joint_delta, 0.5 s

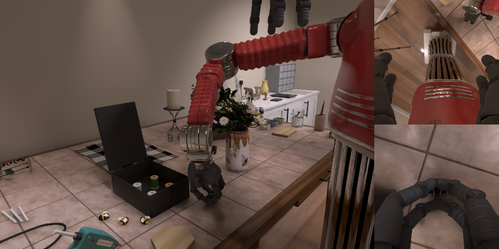R joints 84 18 -121 89 -94 80 100, 421 -158 31, -17 -37 -91, -90 44 -1, 0, tips 18 -7 146, 18 6 146, -18 6 143, -18 -5 143. L joints 123 27 -81 113 -55 99 1, 323 60 501, 0 0 -100, 0 -100 0, 126, tips 18 74 147, 18 -74 147, -18 -74 147, -18 74 147. Torso joints 504. Camera 479 542 448, 1 -97 -26, -100 0 -2

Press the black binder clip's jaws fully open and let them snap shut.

R524511507530516524508501t500502499i500496498m500501501r500500501 L501500500499500501499500
